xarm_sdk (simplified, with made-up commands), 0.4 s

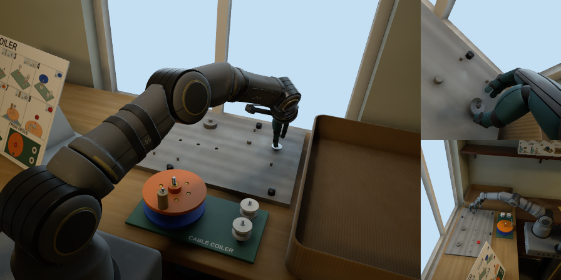R 670 -212 53, 0 0 -100, 100 -9 0, 38, tips 12 14 105, 20 65 106, 6 65 106. Base. Camera -192 -300 613, 78 26 -56, 34 -94 4
arm.set_servo_cartesian([669.8, -212.2, 53.4, -179.8, -0.3, 85.0])
arm.set_gripper_position(404)
arm.move_thumb(12.1, 14.0, 104.8)
arm.move_index(20.2, 65.0, 105.8)
arm.move_middle(5.6, 64.8, 105.5)
base.move(0.0, 0.0, 0.0)

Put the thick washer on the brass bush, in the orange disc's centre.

arm.set_servo_cartesian([669.1, -211.6, 29.9, -179.8, -0.3, 85.0])
arm.set_gripper_position(223)
arm.move_thumb(12.7, 23.5, 104.8)
arm.move_index(20.2, 54.1, 105.9)
arm.move_middle(5.6, 56.2, 105.6)
